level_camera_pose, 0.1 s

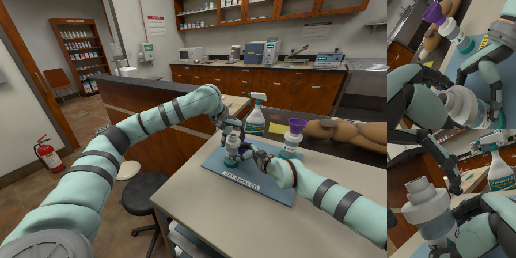R 125 390 467, -84 38 39, 40 -6 92, 40, tips 13 11 105, 18 64 105, 5 63 104. L 119 335 466, -1 100 0, -91 -1 -41, 69, tips 12 2 104, 17 -80 106, 4 -80 105. Base. Camera 451, -4 51 86, 100 7 0
R531597367416538539540494592040t500500500i500500500m500500500 L530584366499600500409499459069t500500500i500500500m500500500 B500500500

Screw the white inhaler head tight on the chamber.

R531598367416538539540494592025t498526494i499484497m500493498 L530584366500600500438500422069m499500500
